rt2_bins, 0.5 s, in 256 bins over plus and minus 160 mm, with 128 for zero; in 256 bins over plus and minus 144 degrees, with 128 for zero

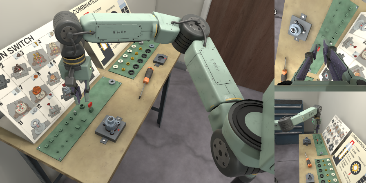R 716 -21 955, -2 3 -100, 90 43 0, 17. Base. Camera 359 332 1457, 28 -65 -71, -90 -43 4

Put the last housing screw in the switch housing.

0 167 121 72 131 129 110 219 128 128 128
